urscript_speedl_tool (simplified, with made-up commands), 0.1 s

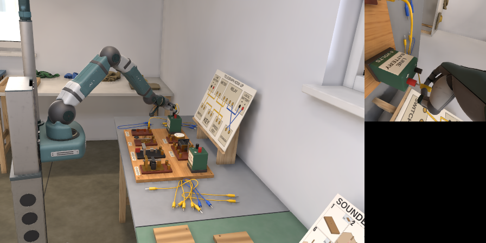R 15 592 1872, 87 48 11, -11 -4 99, 0, tips 18 36 106, 18 57 108, 7 46 62. Base. Camera 755, 2 33 94, 100 -7 0

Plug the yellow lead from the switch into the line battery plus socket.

speedl(in_tool([0.019, -0.004, 0.011, 0.00, 0.00, 0.00]), a=5)
rq_move(255)
set_thumb([0.002, 0.026, -0.016])
set_index([0.005, -0.020, -0.015])
set_middle([0.000, -0.010, 0.009])
set_base([0.000, 0.000, 0.00])
